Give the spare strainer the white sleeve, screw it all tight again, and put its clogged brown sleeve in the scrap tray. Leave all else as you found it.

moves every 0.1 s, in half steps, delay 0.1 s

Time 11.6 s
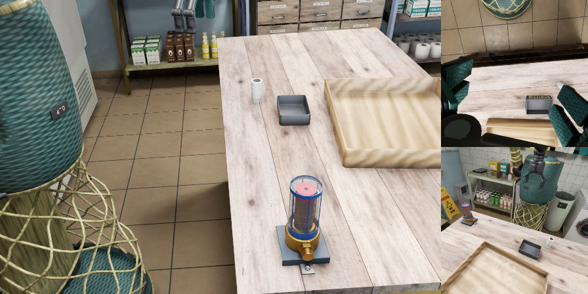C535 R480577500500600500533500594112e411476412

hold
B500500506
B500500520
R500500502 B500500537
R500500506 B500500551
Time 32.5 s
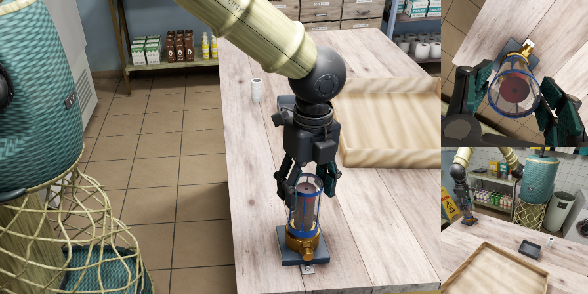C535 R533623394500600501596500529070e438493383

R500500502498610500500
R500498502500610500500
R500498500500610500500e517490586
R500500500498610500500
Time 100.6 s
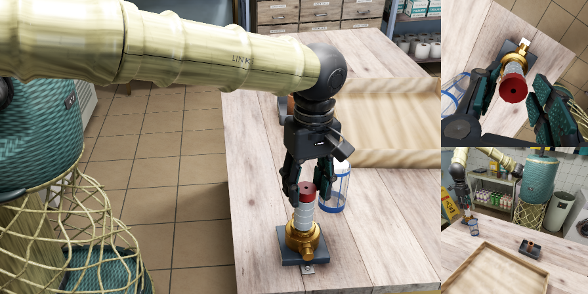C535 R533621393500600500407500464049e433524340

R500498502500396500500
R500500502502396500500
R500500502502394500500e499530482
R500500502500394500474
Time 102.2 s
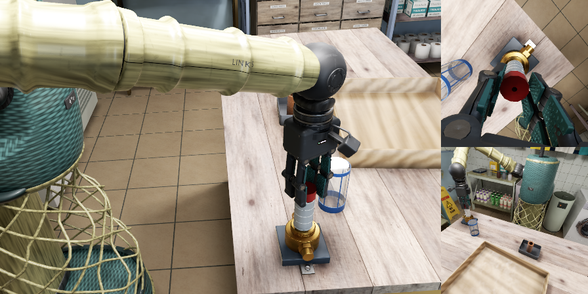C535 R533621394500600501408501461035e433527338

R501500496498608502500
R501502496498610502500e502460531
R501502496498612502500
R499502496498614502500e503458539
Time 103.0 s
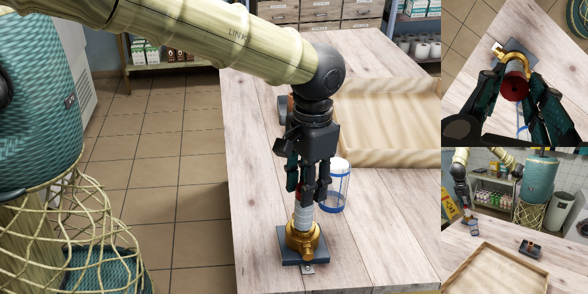C535 R533621394501600500468500595035e434510353

R499502496500612502500e507456560
R499502496500612502500
R498502498500614502500e510462567
R498502498500614502500
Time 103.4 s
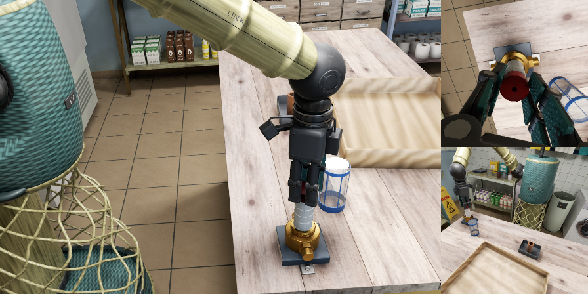C535 R533621394501600500549500587035e435500367

R498502498500612502500
R498502498500612500500e514468580
R498502498498612500500
R498500498498612500500e515476586
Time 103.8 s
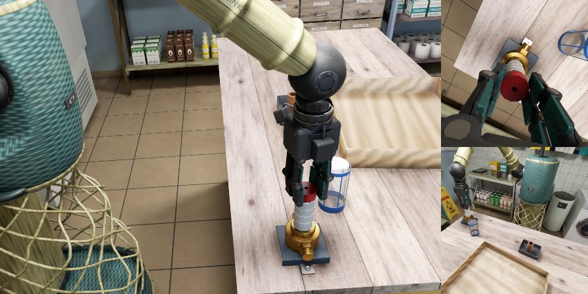C535 R533621394500600501598500521035e437492383

R498500498498612500500
R498500498498610500500
R498500498498610502500e519490593
R500500498498612502500
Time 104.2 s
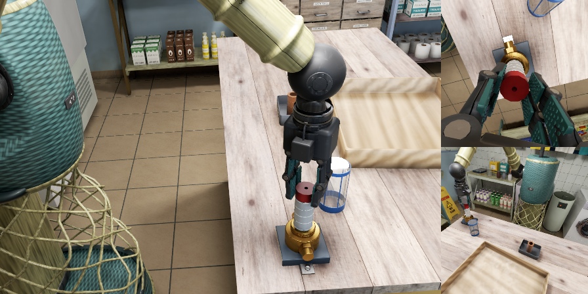C535 R533622394500600501581500442035e441488401

R500500498498612502500
R500500498498610502513e521508593
R500500498498582502500
R500500498498538502500e513508549
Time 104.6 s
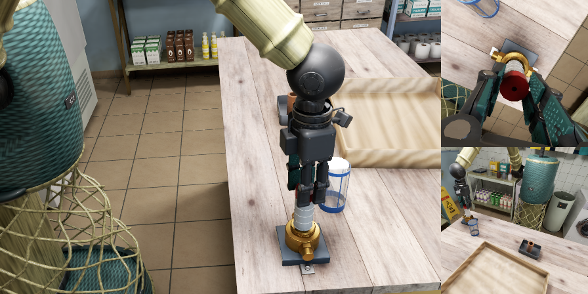C535 R533622394501600501514500401043e444488420

hold
R501498504
hold
R500500500500500500500
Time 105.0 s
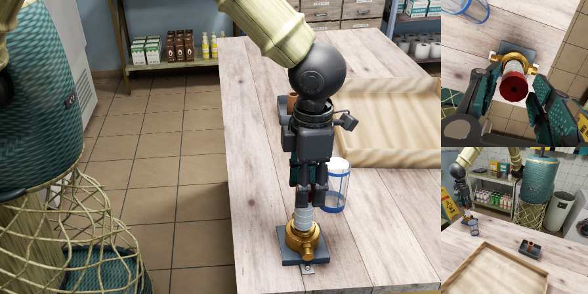C535 R533622394500600500505500400049e446489426

hold
R498500498500472500500
R498500498500426500500
R498500500500398500500
R498500500502390500500e482496411
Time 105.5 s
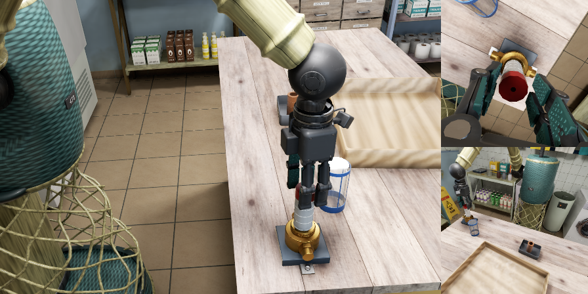C535 R533622394500600500530500405049e445488421

R500498500502390500500e481502405
R500500500500390500500e482506407
R500500500500390500500
R500500502500390500500e486516412
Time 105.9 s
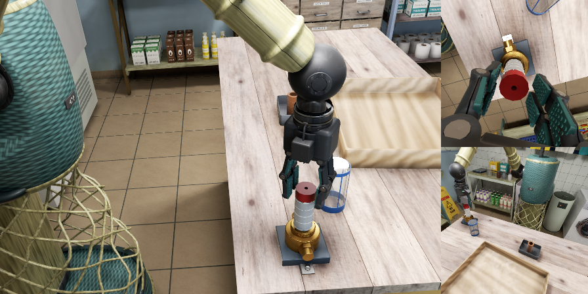C535 R533622393500600500595500468049e440488397

R500500502500390500500
R500500500500390500500e486528412
R500500500502392502500
R500500500502392502500
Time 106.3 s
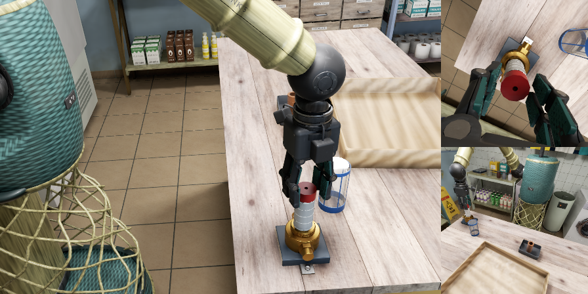C535 R533622394500600500592500540048e437492383

R500500500500390500500e488538421
R500500502500390500500
R498500502502390500500
R500500502502390500500e492546433
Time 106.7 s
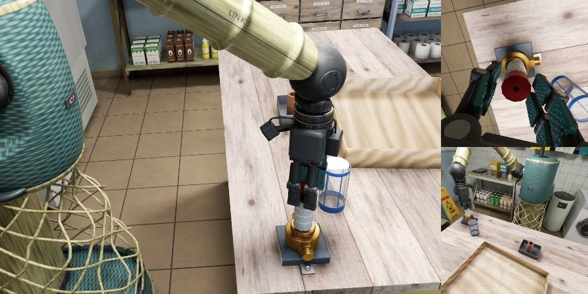C535 R533622393500600500532500595049e435500366

R500500502500390500500
R500500500500390500500e496546444
R500498502502390500500
R500500502502390500500e496546455
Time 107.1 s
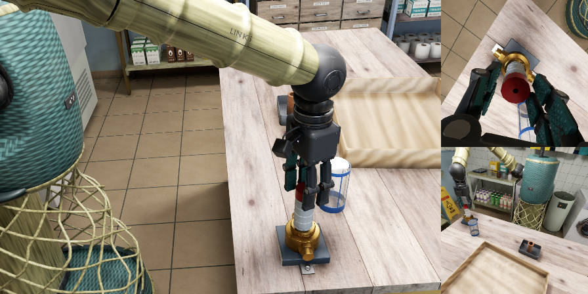C535 R533621393500600500451500587049e434510353

R500500502500390500500
R500500502500390500500e499544463
R500498502500392500500
R500500500500394500500e500540469
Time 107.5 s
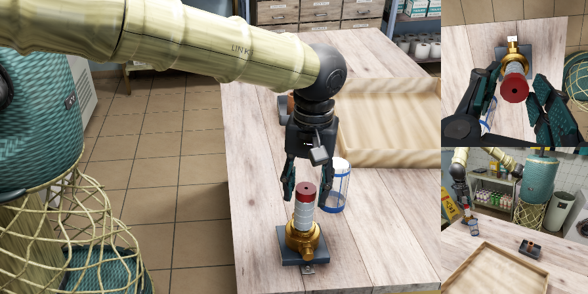C535 R533621394500600500401500512049e433521342

R500500500502394500500
R500502502502396502500
R500500502500396500500e502532480
R500500502500394500500
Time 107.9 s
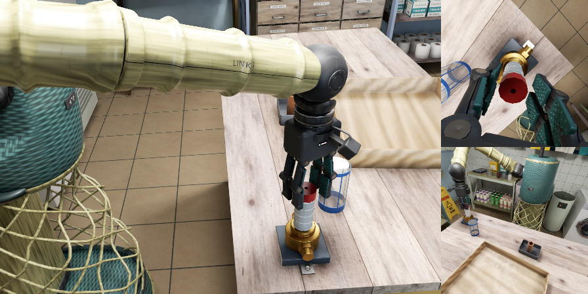C535 R533621393500600500416500445049e433527338

R498498502500394500500e500532480
R500500502502396500500
R500500502502408500474
R500500500500446500500
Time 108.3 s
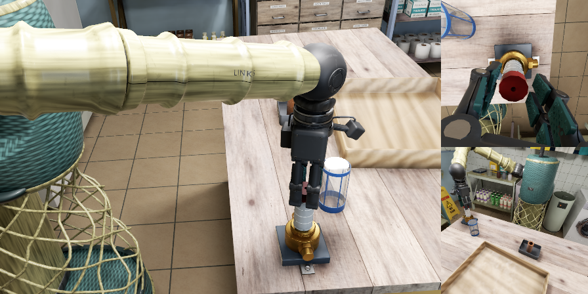C535 R533621394500600500481500402048e433534334

R500498502
R498498498500498500500
hold
hold
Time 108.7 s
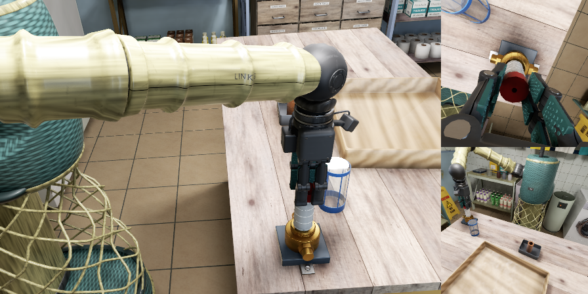C535 R533621394500600500505500400035e433535333

hold
hold
R498498498498546500500e499492504
R498500498498590500500
R498500498498606500500
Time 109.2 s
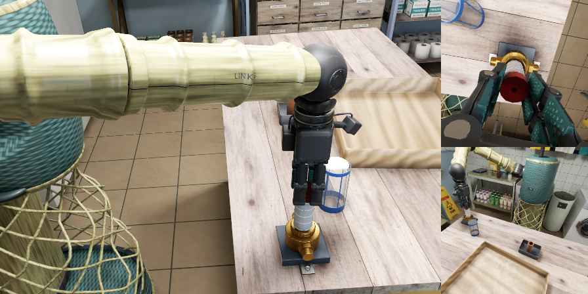C535 R533621394500600500483501401035e433535334

R498500498498608500500e499472516
R498500498498608500500
R498500498498608502500
R500500500498608502500e502466525
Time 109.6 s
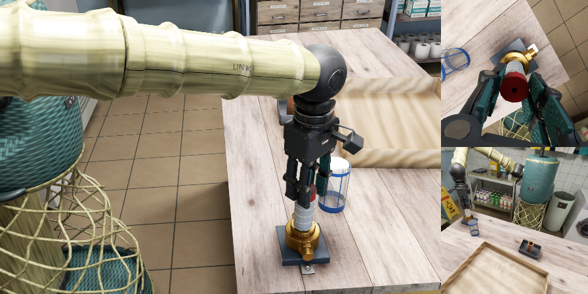C535 R533621394500600501418501443035e433529337

R500500500498608502500
R500500500498610502500e505464529
R500502500498610502500
R500502500498610502500
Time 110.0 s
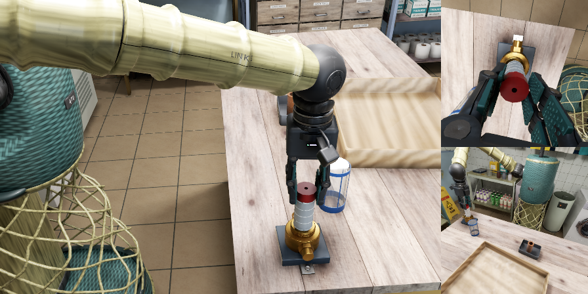C535 R533622394501600501402500521035e433522342

R500502500498610502500e505458542
R500502500498612502500
R500502498498612502500e507458550
R502502498498610502500
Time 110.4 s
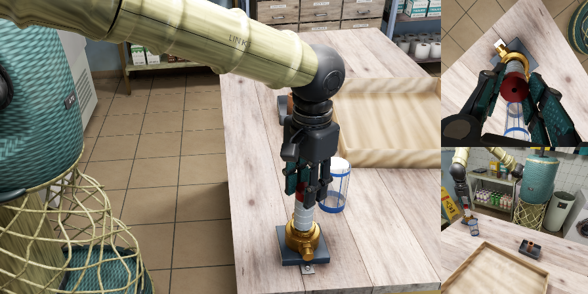C535 R533622394501600501450500587035e433512351

R500502498500610502500
R500502498500612502500e509456561
R500502498500610502500
R501502496500610502500e512460569
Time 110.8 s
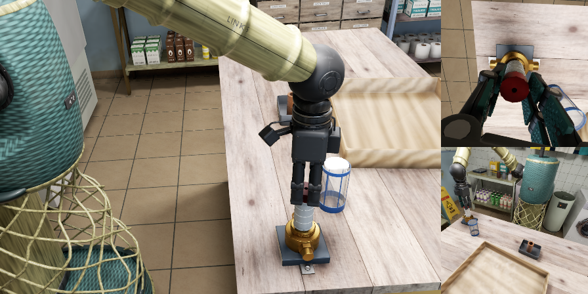C535 R533622394501600500531499595035e435502363

R501502496500610502500
R501502496500610502500e514468576
R501502496500612502500
R501502496500612502500e515474582
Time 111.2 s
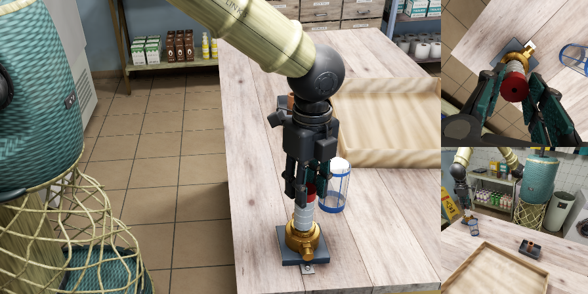C535 R533622394501600500591499541035e437494379

R501500496500610502500
R501500496500610502500e517482584
R499500496500610502500
R499500496500610502500e519492587
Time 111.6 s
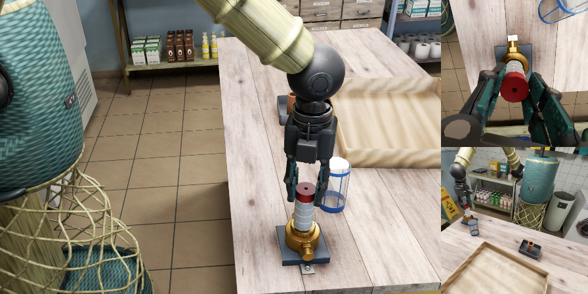C535 R533622394501600500591499460035e440489397

R499500496500610502500
R499500496500610502500e521504587
R499500496500610502513
R498500498500582502500
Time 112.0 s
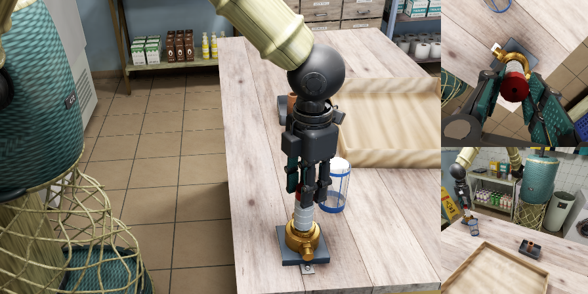C535 R533622394501600500531500405035e444488417

R500500498500538500500
R500500500500510500500e505504519
R500500502e504504513
Re503502507
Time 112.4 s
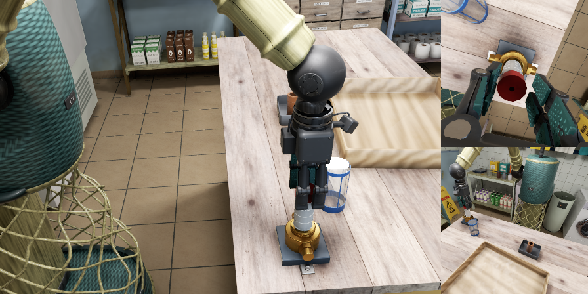C535 R533622393500600500504500400048e446489427

hold
R500500502500498500500
R500500500500470500500
R498498500500428500500
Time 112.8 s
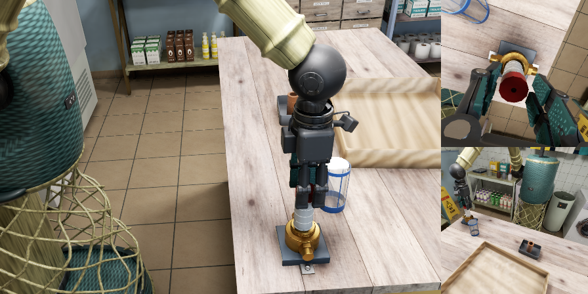C535 R533622394500600500507500400048e446489427

R498498498502402500500e481490417
R498498498502394500500
R500500498500392500500e482500409
R500500502500392500500
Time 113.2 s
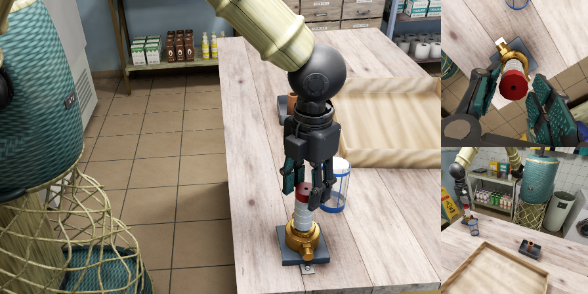C535 R533622393500600500572500431048e443487412

R500500502500394500500e484510412
R500500500500394500500
R500500500502392502500
R500500502502392502500e486526412
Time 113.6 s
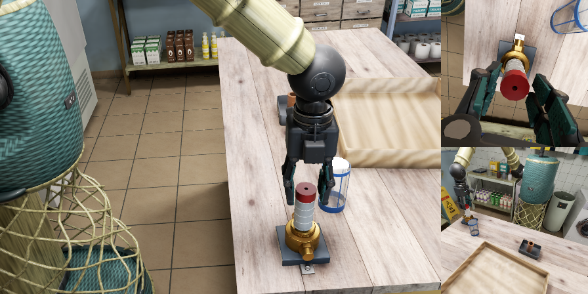C535 R533622393500600500600500505048e439489394

R500500500500394500500
R498500500500394500500e487532418
R498500502502392500500
R500500502502392500500
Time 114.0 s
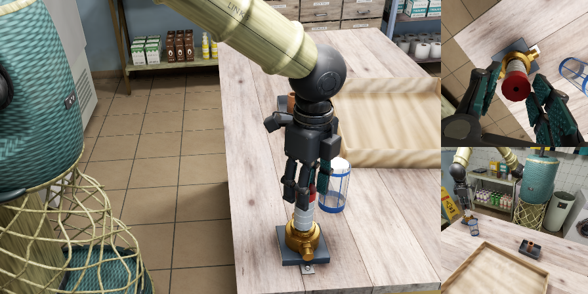C535 R533622393500600500564500577048e437495376

R502500500500394500500e492542431
R500500502500394500500
R500500502502392500500
R500500500502392500500e494546444
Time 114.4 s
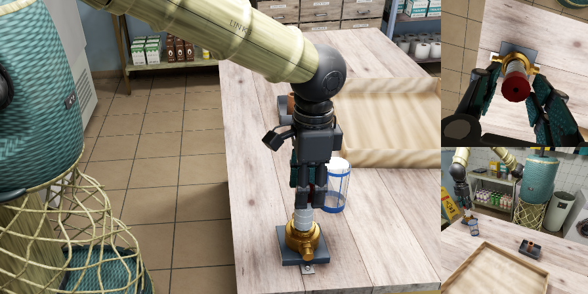C535 R533622393500600500488500599048e435504360

R500500500500394500500
R500500502500394500500e497544453
R499500504500392500500
R500500500502392500500e497544461
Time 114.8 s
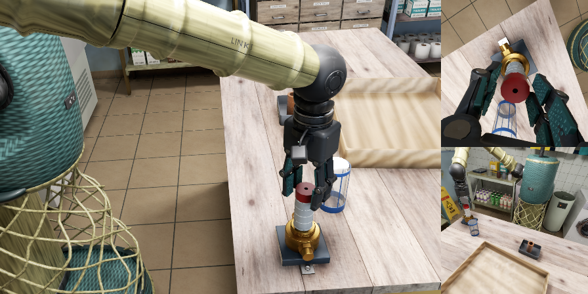C535 R533622394500600500420500560048e434514349

R500500500502392502500
R500498502500392500500e500542467
R499498504500392500500
R498500502500394500500
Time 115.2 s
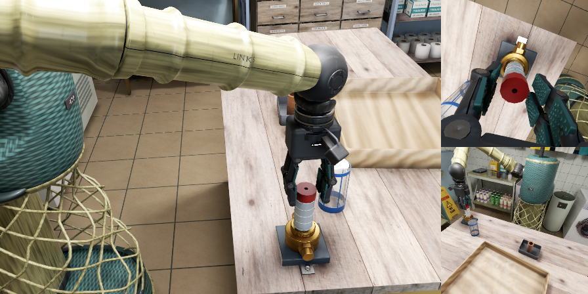C535 R533621394500600500402500482048e433523342

R500500500502394500500e498534475
R500500502502392500500
R500500500500394500500e500532480
R500500502500396500500
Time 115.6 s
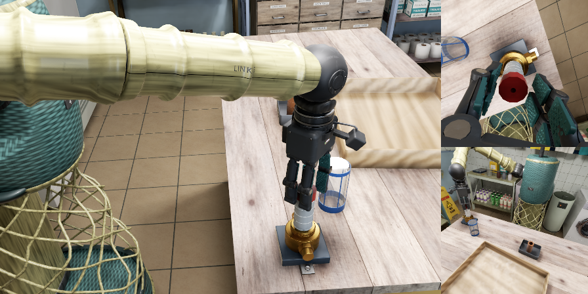C535 R533621393500600500454500411048e433532335

R499500504502420500474
R500498502500460500500
hold
hold
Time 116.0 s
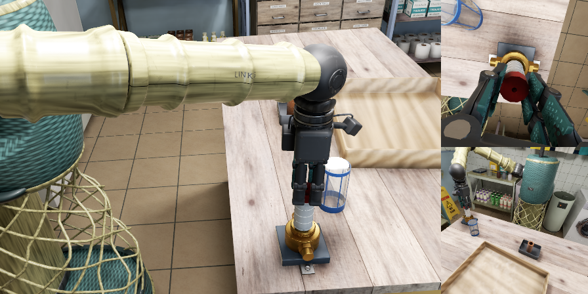C535 R533622394500600500490500401034e433534334

hold
hold
R498500498500544500500e499494504
R498500498498588500500
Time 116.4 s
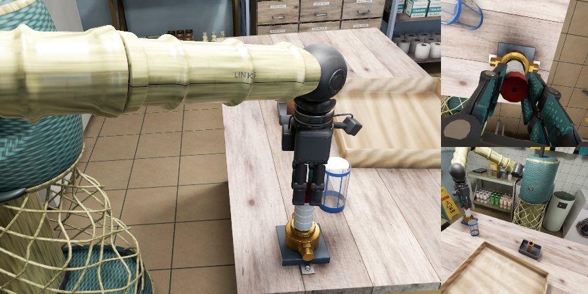C535 R533622394500600500486500401033e433534334

R498500498498604500500e499474514
R498500498498606500500
R498500498498606500500
R498502498498606500500e502470523
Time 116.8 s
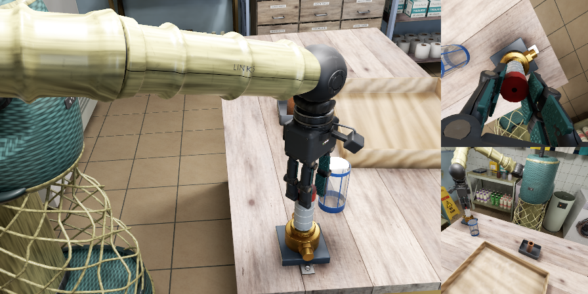C535 R533622394500600501421501438033e433529337

R500502498498606502500
R500502498498606502500e503464529
R500502498498606502500
R500502498498606502500e504462533
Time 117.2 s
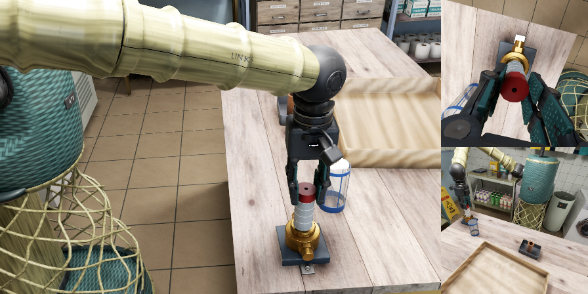C535 R533622394500600501401500512033e433522342

R500502498498606502500
R500502500498606502500e507460542
R500502498498606502500
R500502498498604502500
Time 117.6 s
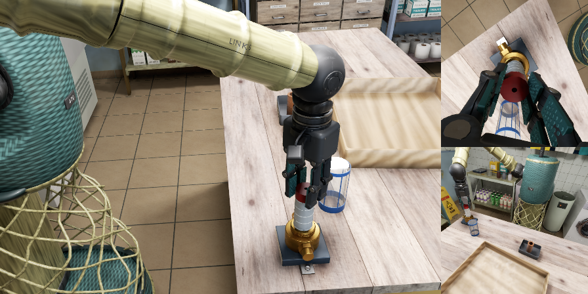C535 R533622394501600501438500579033e433514349

R500502498498604502500e509458552
R500502498500606502500
R501502496500606502500
R501502496500606502500e511462563
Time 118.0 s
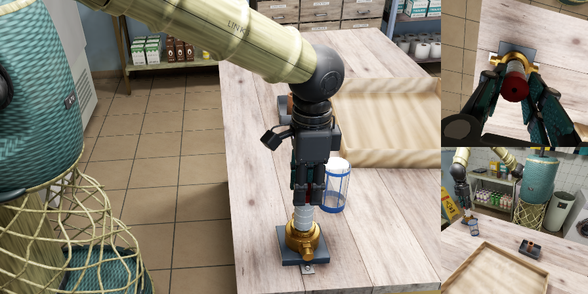C535 R533622394501600500512499599033e434504360

R501502496500606502500
R501502496500604502500e512466569
R501502496500604502500
R501502496500606502500e514470576
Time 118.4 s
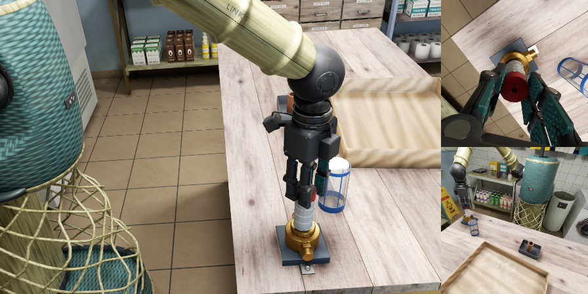C535 R533622394501600500578499562033e436496374

R501502496500606502500
R501500496500602500500e514478576
R501500496498586502500
R499500496498566502500
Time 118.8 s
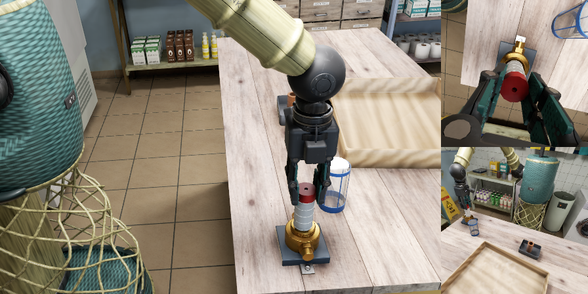C535 R533622394500600501600500494033e439490390

R500500500500500500500
hold
hold
hold
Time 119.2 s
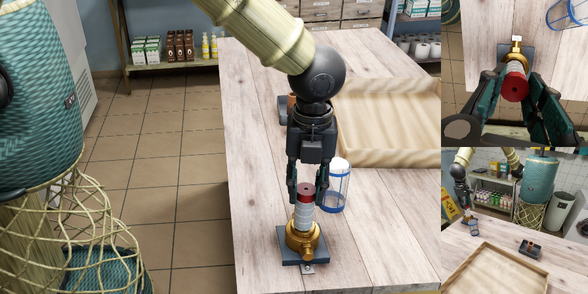C535 R533622394500600501599500485033e440489394

hold
R500500500500498500500
R500500498500512500500
R500500498500526500500
R500500498500526500500e504498513
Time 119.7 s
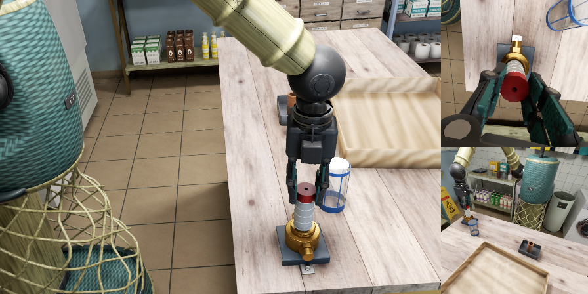C535 R533622394500600501599500485033e440489394

hold
R500500498500512500500
hold
R500500498500510500518
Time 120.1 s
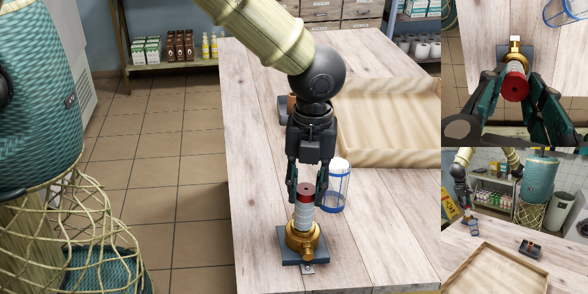C535 R533622394500600501597500477033e440489395

hold
R500500498498506500500
hold
hold
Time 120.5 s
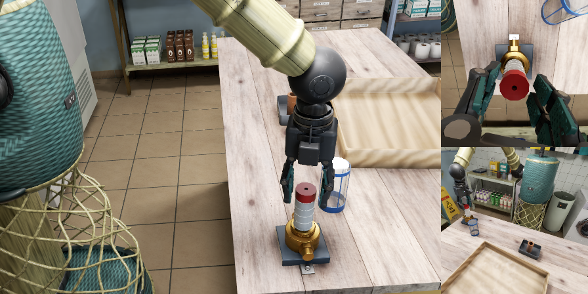C535 R533622393500600501597500474051e440489396

R500500502
hold
R500496500500498500500
R500482502500492500500
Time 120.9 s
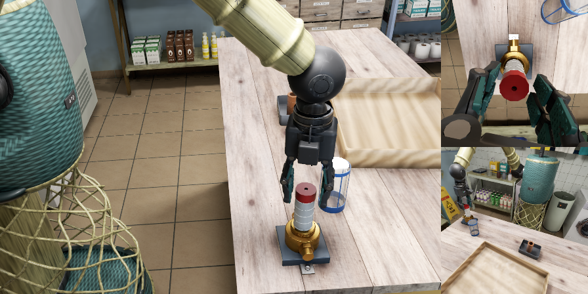C535 R533622393501600500596500474051e440489397

R500468502500480500537
R503462507500450500500
R510462514500420500500e480508441
R521474528500406500500e495520440
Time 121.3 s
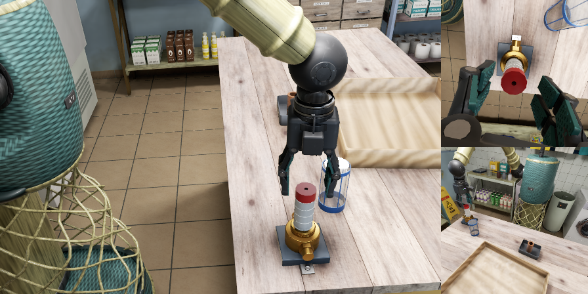C535 R533617394501600500600499493076e437487393

R532486545500404500500e513530454
R540494556500406500500e527536466
R542498561500406500500e533540474
R540502560500406500500e537544478
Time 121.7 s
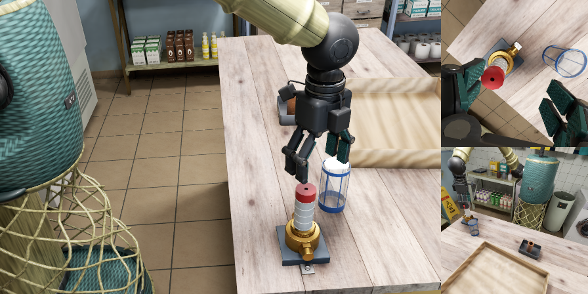C535 R541612405500600500574500567088e441495381

R540508558500406500500e540548483
R540514558500406500500e543552486
R540520556502404500500
R533530551502404500500
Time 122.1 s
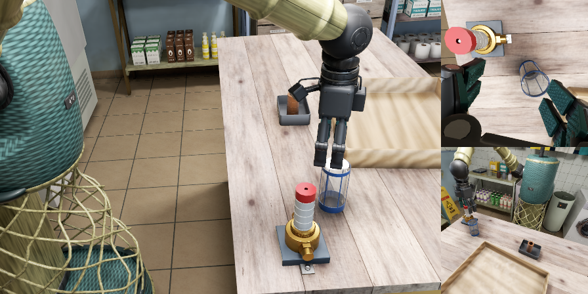C535 R549614416500600499520501598088e448504379

R527540542502410498500
R516540525500430498500
R508532512500454500500e517534485
R501518504500476500500
